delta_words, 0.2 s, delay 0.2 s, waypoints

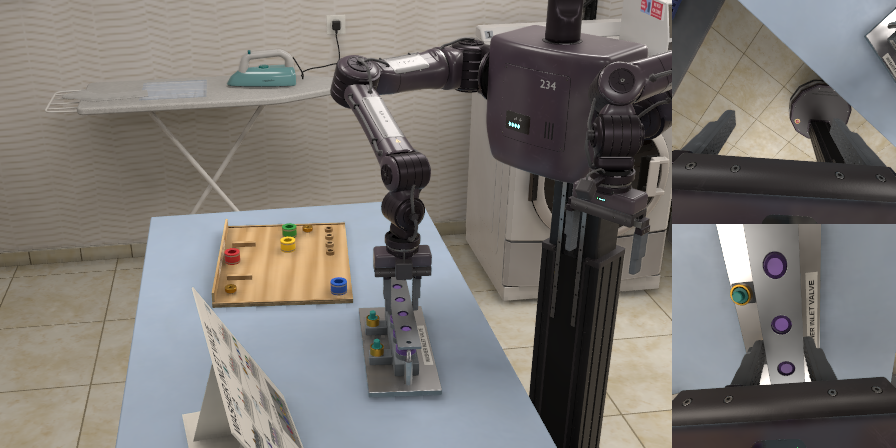R 116 889 1552, 0 100 0, 100 0 3, 43. L 432 665 1315, 0 100 0, -67 0 74, 110. Base. Camera 1861, -1 42 91, 100 2 0

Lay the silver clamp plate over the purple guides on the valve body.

R right 1 down 33 close 10 L right 0 tipaway 0 B500500500
